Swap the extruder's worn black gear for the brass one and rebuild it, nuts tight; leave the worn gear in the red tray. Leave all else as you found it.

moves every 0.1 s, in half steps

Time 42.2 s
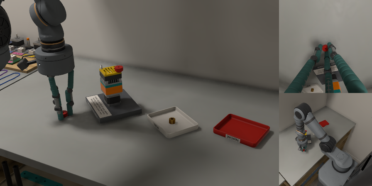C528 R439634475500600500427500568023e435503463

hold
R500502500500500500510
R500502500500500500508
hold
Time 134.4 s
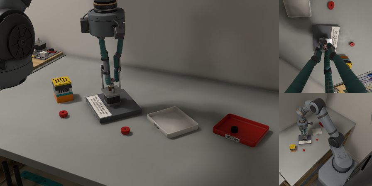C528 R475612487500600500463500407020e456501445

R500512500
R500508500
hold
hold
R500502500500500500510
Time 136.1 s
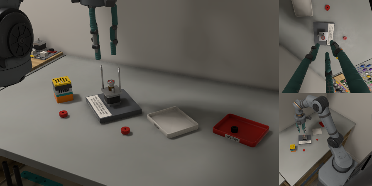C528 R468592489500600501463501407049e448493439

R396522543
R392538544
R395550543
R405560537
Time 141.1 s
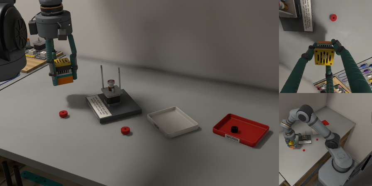C528 R435616502500600500463500407060e433503457

R516460495
R519460491
R522460490
R526460489
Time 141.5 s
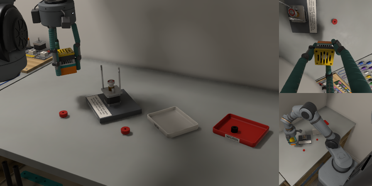C528 R439607500500600500463500407060e435499452

R531460489
R536460486
R539460483
R544462480
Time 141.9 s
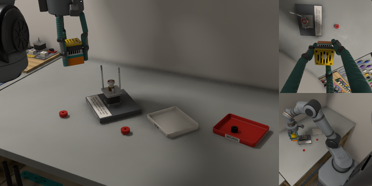C528 R447598497500600500463501407060e439495447

R549464478
R553468477
R555474477
R555478477
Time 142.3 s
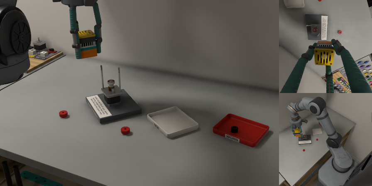C528 R458591492500600500463500407060e444492441

R558484476
R556492476
R551498478
R541506483
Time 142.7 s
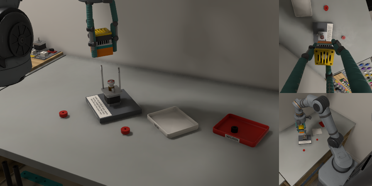C528 R470589487500600500463500407060e450492437

R529512488
R515514492
R506512495
R500508500
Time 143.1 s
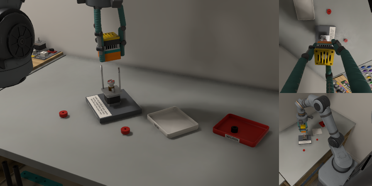C528 R474592485500600500463500407060e452493437

R499506502
hold
R500502500
hold
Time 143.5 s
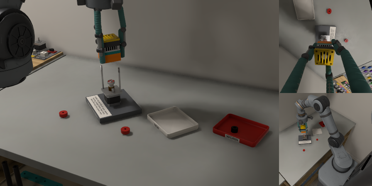C528 R474593486500600500463500407060e452494437

hold
hold
R499506497
R499512497
R499520497
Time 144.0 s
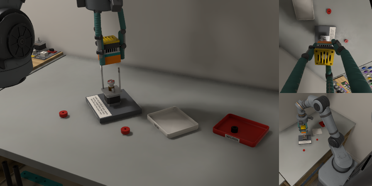C528 R474594485500600500463500407060e453494437

R500522500
R500520500
R500516500
R500512500499500502500
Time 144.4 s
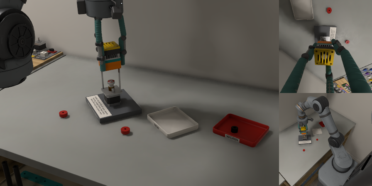C528 R474599485500600500463500407060e453495439

R500510500497500501500
R499508502497500501500
R501508503
R501508503
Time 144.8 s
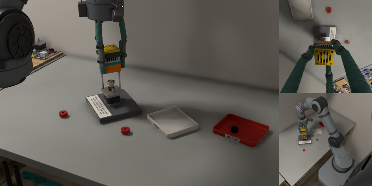C528 R474601485499600499463498407060e454497441

R499508502500500500500
R499508502
R500508500
hold
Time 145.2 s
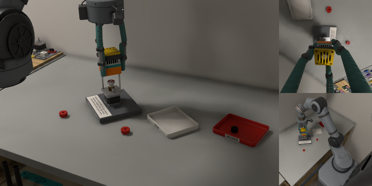C528 R474603485499600498462498407060e455498442

hold
hold
R500502500
R499506497503498499500
R499516497
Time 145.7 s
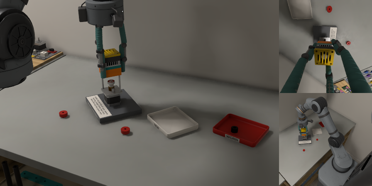C528 R474604485500600500463500407060e455498441

R499526497
R499534497
R499534497
R499532497500500500500
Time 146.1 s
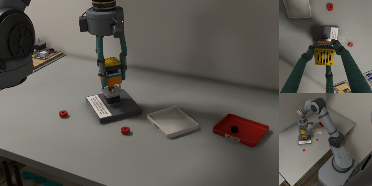C528 R474611485500600500463500407060e456500443

R499532497
R499532497
R499530497
R499518497
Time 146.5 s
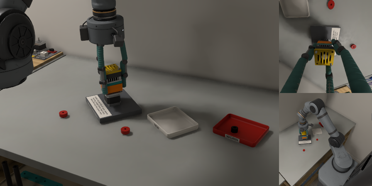C528 R474617485501600501463501407060e457503446

R499512497497500501510
hold
R500504500499500502500
hold
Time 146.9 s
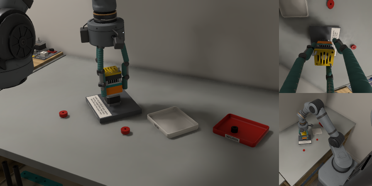C528 R474618485500600500463500407070e457504446

hold
hold
hold
R500484500
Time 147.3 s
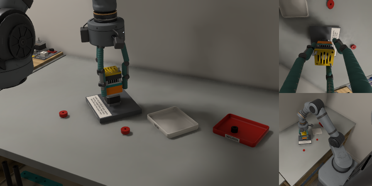C528 R474618485500600500463500407070e457504446

R500464500
R500434500
R500410500500500500464
R500402500
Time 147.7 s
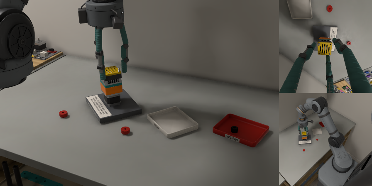C528 R474602485500600501463501407068e455497441

R494410498498496499500
R471434493498490499500
R442462486498484499500
R413492477497476501500
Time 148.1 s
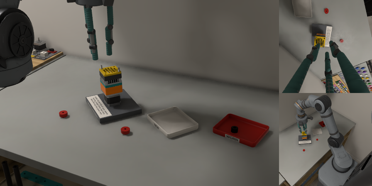C528 R466590483501600500472500404036e448490434

R396518472499470502500
R398548472500464500500
R412572474500460500500
R431592480499462502500
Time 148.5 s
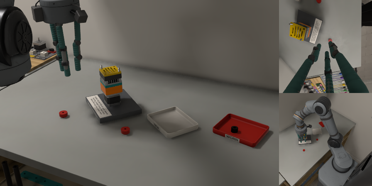C528 R445602477501600500499500400034e439488433

R450604486499468504500
R469606490499474502500e496548560
R485600495499482502500
R495576496501490503500
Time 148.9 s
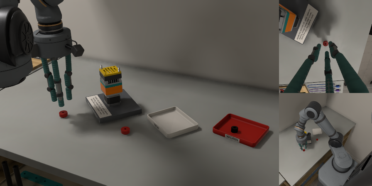C528 R439624475500600499516499401034e437498446

R500548500502494501500
R502524501
R500510500
hold
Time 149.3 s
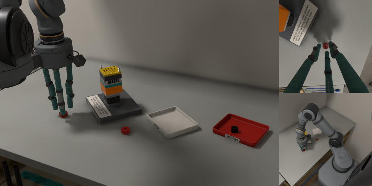C528 R439629475500600500518500402034e438502450

hold
hold
R500506500
R500514500
R499520502
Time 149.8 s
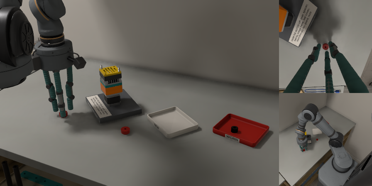C528 R439631475500600500518500402034e438503451

R499520502
R498514499
R500510500
hold
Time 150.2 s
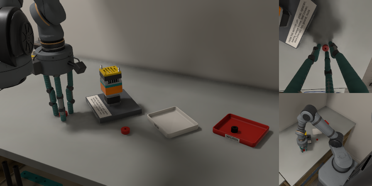C528 R439634475500600500518500402034e438506453

hold
R500500500500500500481
hold
hold
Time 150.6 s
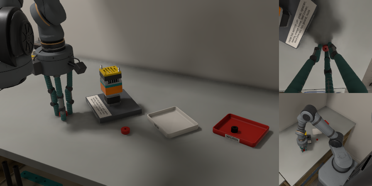C528 R439634475500600500518500402024e438506453

hold
hold
hold
hold
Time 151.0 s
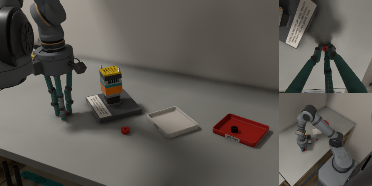C528 R439634475500600500518500402023e438506453

R500500500500500500490
hold
hold
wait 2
R500486500
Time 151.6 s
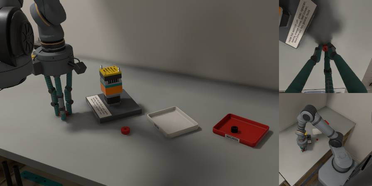C528 R439634475500600500518500402023e438506453

R500466500
R504436501500498500500
R510412501500494500500
R522398503498492499500
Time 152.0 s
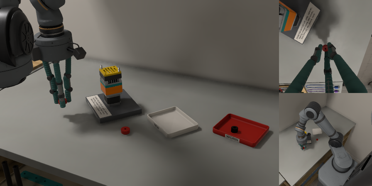C528 R440621476500600501520501402023e438497445

R536394507498490499500
R553398512497486501500
R567404515497484501500
R581414517498484499500
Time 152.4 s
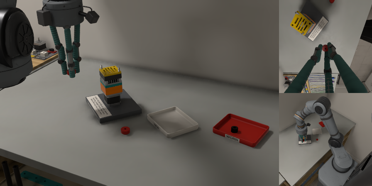C528 R450599478499600500530500404023e442489432

R591426518501484498500
R601442519500486500500
R605458520500488500500
R595488519500492500500
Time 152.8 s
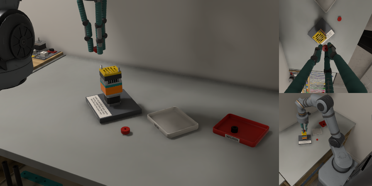C528 R470585482499600500540501408023e450490431

R575514515499494497500
R545528510501496498500
R518530503
R504522499
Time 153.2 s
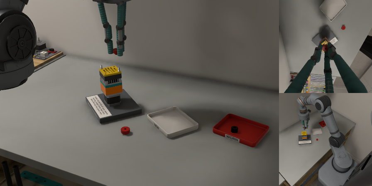C528 R481590484499600500542500409023e456495435

R500510500501500498500
R500506500
hold
R500502500
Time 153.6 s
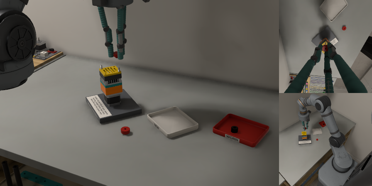C528 R481591484500600500542500409023e456495436

hold
hold
R500510500
R501520498
R501528498
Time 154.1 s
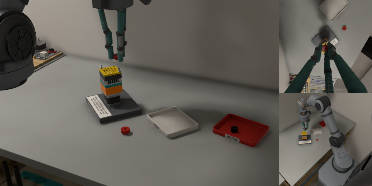C528 R481594484500600500542500409023e457496436

R502530501
R499526502
R500518500
R500512500
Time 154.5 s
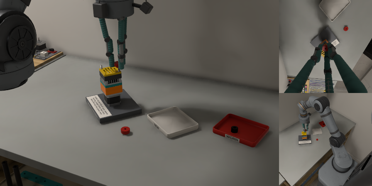C528 R481599484500600500542500409023e458497438

R500510500
hold
hold
hold
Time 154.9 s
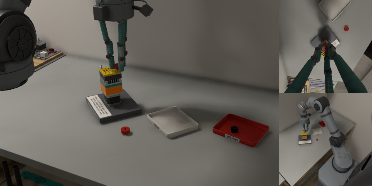C528 R481601484500600500542500409023e458498438

R500504500500498500500
R500508500500496500500
R500508500500494500500
R500504500500504500500
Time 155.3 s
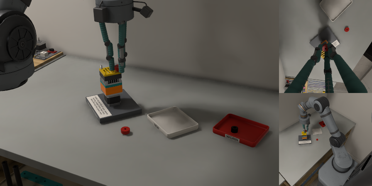C528 R481602484500600500545500410023e458498439

R500502500500546500500
R500502500500592500500
R500502500500614500500
R500502500500620500500
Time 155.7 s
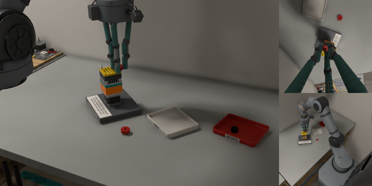C528 R481602484500600500479500402023e458498439

R500502500501620498500
R500502500501618498500
R500502500501618498500
R500502500501618498500
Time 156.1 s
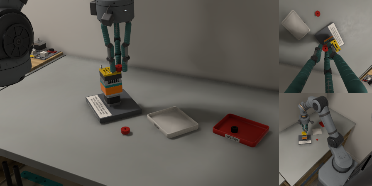C528 R481602484500600500411500455023e457497440

R500502500498618499500
R500502500498618499500
R500502500499618497500e497500501
R500502500499618497500
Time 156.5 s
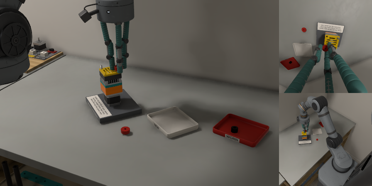C528 R481602484500600500409500541023e456496441

R500502500500618500500
R500502500500618500500
R500502500499618497500
R500502500499618497500
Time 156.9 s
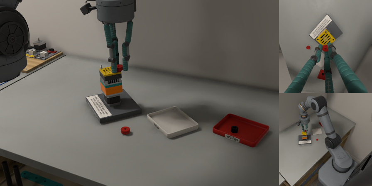C528 R481602484500600500474500596023e455496442

R500502500499618497500
R500502500499620497500
R500502500499618497500
R498502499499618497500
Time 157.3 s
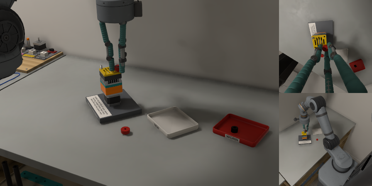C528 R482602484500600501558500581023e454496444

R498502499499618497500
R498502499498618499500
R498502499498618499500
R498502499498618499500
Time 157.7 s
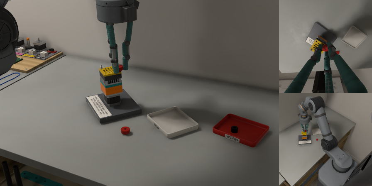C528 R482602484500600501600500506023e451495445

R498502499498618499500
R498502499498612499500
R498502499498570499500
R498502499498524499500
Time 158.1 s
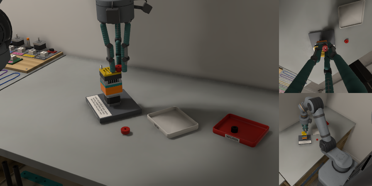C528 R482602484500600501584501445023e450496446

hold
hold
R498502499498450499510
R498502499498402499508
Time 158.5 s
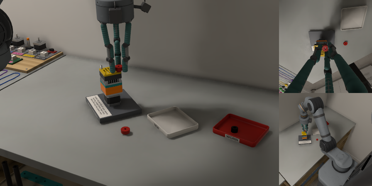C528 R481602484500600500594500467027e450496446

R500500500497382501500
R502498501499382502500
R502500501500382500500
R502500501502382501500
